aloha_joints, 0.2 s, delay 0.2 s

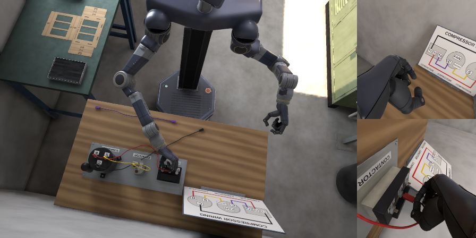R joints 31 62 -78 64 81 -18 -96, 727 -83 91, 91 -3 -42, 3 100 1, 0, tips 18 41 105, 20 49 106, 7 43 72, -10 40 63, -21 39 57. L joints 84 60 -53 112 64 -73 68, 499 362 265, 51 -57 -64, -75 -67 0, 9, tips 17 -29 107, 18 -64 107, 7 -43 74, -10 -40 66, -21 -39 59. Torso joints 542. Base. Camera 869 -81 1360, -32 2 -95, -9 99 5
[1.469, 1.049, -0.930, 1.950, 1.113, -1.273, 1.181, 0.10, 0.017, -0.029, 0.107, 0.018, -0.064, 0.107, 0.007, -0.043, 0.074, -0.010, -0.040, 0.066, -0.021, -0.039, 0.059, 0.540, 1.074, -1.366, 1.121, 1.406, -0.317, -1.682, 0.00, 0.018, 0.041, 0.105, 0.020, 0.049, 0.106, 0.007, 0.043, 0.072, -0.010, 0.040, 0.063, -0.021, 0.039, 0.057, 0.542, 0.000, 0.000, 0.000]

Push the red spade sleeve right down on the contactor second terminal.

[1.458, 1.054, -0.932, 1.941, 1.108, -1.271, 1.186, 0.10, 0.017, -0.029, 0.107, 0.017, -0.064, 0.107, 0.007, -0.043, 0.074, -0.010, -0.040, 0.066, -0.021, -0.040, 0.060, 0.527, 1.026, -1.353, 1.070, 1.490, -0.311, -1.818, 0.00, 0.023, 0.067, 0.085, 0.026, 0.025, 0.085, 0.007, 0.043, 0.067, -0.010, 0.040, 0.059, -0.020, 0.039, 0.054, 0.541, 0.000, 0.000, 0.000]
